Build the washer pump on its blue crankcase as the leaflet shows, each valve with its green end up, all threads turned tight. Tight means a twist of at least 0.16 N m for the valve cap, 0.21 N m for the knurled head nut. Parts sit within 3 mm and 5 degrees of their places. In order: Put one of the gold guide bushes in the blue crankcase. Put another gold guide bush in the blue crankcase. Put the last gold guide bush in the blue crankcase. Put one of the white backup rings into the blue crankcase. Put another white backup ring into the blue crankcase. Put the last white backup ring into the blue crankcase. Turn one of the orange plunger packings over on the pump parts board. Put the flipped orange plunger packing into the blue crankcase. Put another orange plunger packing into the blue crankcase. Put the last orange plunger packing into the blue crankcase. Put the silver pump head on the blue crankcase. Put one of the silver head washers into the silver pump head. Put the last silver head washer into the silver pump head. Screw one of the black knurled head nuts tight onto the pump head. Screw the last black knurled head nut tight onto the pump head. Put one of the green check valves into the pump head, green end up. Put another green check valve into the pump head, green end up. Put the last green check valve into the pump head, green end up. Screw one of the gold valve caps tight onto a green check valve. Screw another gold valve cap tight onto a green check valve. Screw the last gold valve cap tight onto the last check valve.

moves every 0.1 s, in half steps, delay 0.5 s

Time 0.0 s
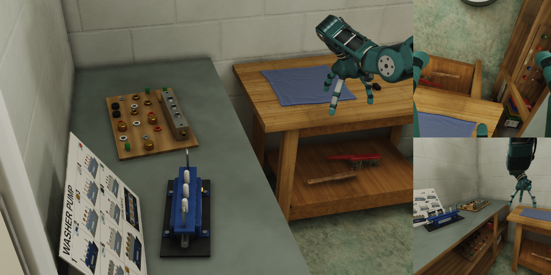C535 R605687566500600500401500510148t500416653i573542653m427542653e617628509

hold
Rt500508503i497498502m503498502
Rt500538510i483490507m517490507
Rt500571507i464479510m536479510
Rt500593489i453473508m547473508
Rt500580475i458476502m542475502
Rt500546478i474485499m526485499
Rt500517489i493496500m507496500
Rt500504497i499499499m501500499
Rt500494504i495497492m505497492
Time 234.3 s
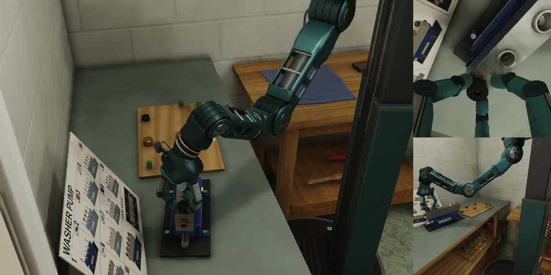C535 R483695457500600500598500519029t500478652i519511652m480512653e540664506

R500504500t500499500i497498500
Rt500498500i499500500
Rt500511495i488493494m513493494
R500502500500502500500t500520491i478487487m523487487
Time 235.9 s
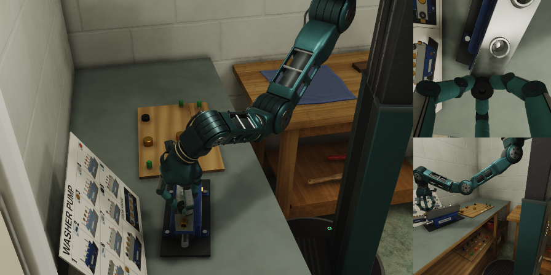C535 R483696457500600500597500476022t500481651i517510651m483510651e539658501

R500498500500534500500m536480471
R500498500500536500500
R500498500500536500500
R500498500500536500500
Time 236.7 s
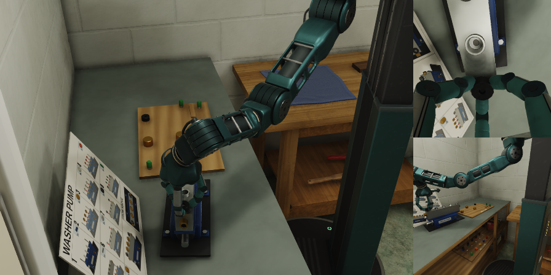C535 R482696457500600500573500432022t500481651i517510651m483510651e536647496

Rt500510496i487493494m513493494
Rt500499500i500500501m500500501
Rt500499500i501500500m499500500
Rt500499499i501500499m499501499
Rt500499499i501501499m499501499
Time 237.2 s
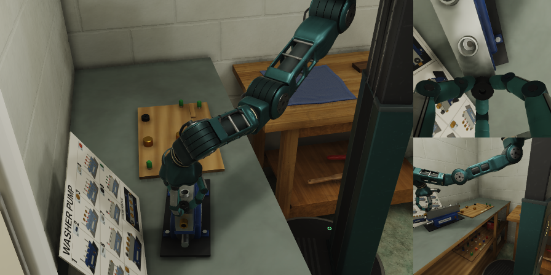C535 R482696457500600500567500425023t500481651i517510651m483510651e535644495

Rt500497499i502501499m497501499
Rt500497500
Rt500498500
Rt500498501i502501501m498501501
Rt500498501i502501501m498501501
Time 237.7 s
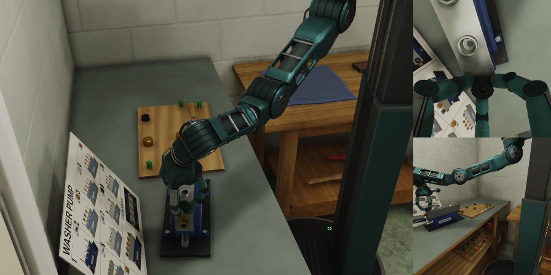C535 R482696457500600500566500425028t500478651i520511652m481511652e535643495

Rt500498501i502501501m498501501
Rt500498501
Rm499501501
hold
Rt500497500i503502500m497502500
Rt500492500i508504500m493504500
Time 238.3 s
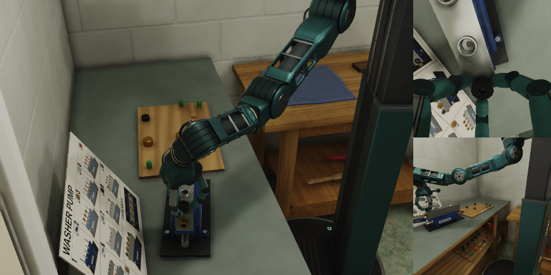C535 R482696457500600500565500424038t500473652i523513652m477514652e535643495

R500498500
R500494500
R500488500
R499476506497500502500
R496466514493500508500
R486468534488502514500
R477474551483502521500
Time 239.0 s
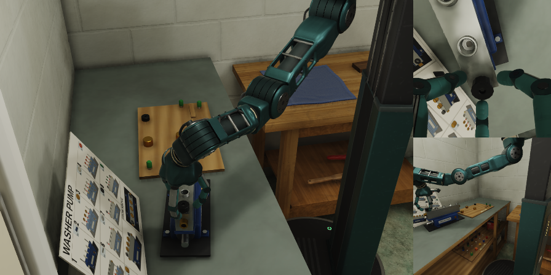C535 R482695457500600500565500424052t500465652i530517652m471517653e535643495

R474486574485502520500
R473498595493502513500
R474506605501502507500
R475512607504502502500
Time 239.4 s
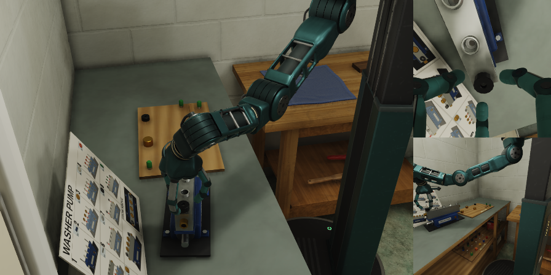C535 R482690458496600496565500424054t500465652i531518652m469518653e536650498

R475514607509502495500
R475516607511502491500
R475516607512502486500
R473516608512502483500
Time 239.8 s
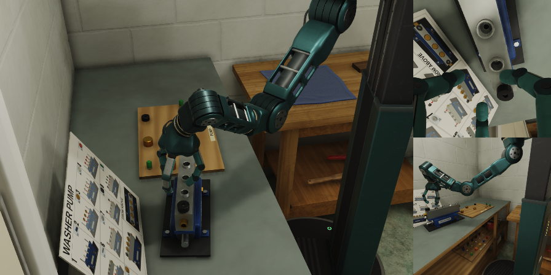C535 R476688476483598488564501423054t500465652i531518652m469518653e537666511

R472516606510500484500
R471516605507500489500
R471516605503502495500
R472516606
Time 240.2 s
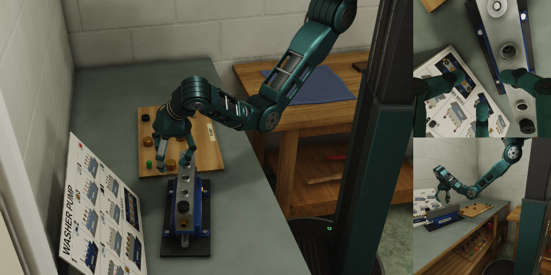C535 R470691499487599494563503423054t500465652i531518652m469518653e533671522

R470516608501502502500
R470516608
R472516606501502502500
R471516605
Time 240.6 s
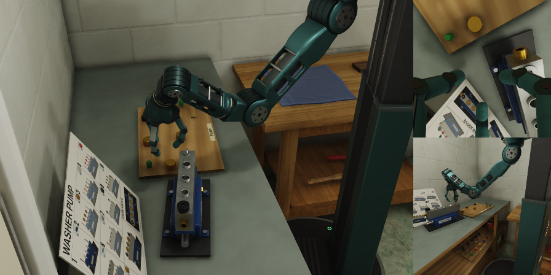C535 R464694523498600500563502422054t500465652i531518652m469518653e528672534

R471516605501502502500
R471514605
R470514608500502503500
R470516608501502504500
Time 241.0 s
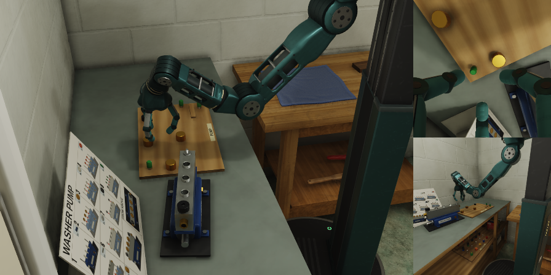C535 R457698549498600501562502421054t500465652i531518652m469518653e526674546

R472518606
R471518605
R473528601501502502500
R475538597
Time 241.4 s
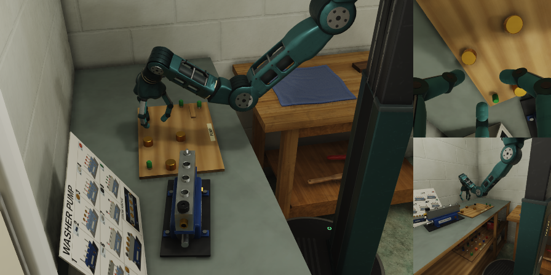C535 R452701569497600501561502421054t500465652i531518652m469518653e523672558

R480548577
R485552552
R491548527
R496536511
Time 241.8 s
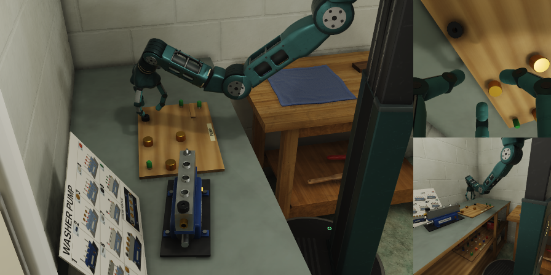C535 R444707595496600501560503420054t500465652i531518652m469518653e520667569

R498520501
hold
hold
hold
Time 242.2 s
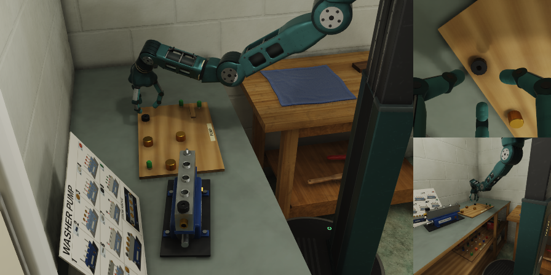C535 R441716608496600501560503420054t500465652i531518652m469518653e518663576

R502514499t500504500i497498500m504498500
R500528497t500505500
R499532498t500505500i496498500m504497500
R498528501t500505500i497498500m504497500
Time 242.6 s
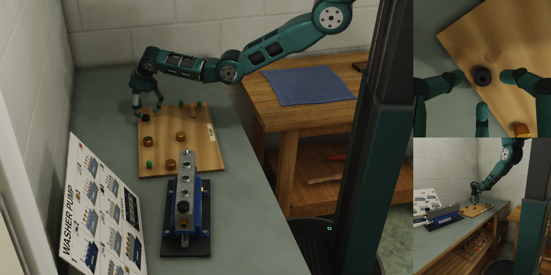C535 R441720609495600501560504420054t500465652i531518652m469518653e518663576

R500522500t500505500i497498500m504497500
R500512500t500505500i497498500m504497500
R500506500t500505500i497498501m505497500
Rt500505500m504497500
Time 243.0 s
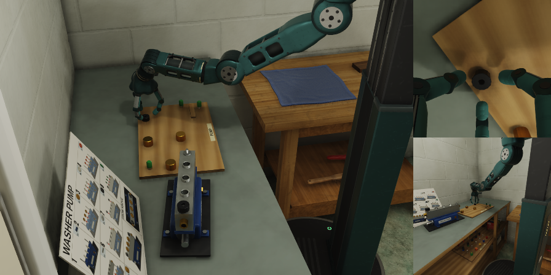C535 R441724608496600502560504420048t500469652i528516652m472516653e518663576

Rt500505500i497498501m505497500
R499508498t500505500i496498500m505497500
Rt500500499i495497500m501500500
Rt500499500
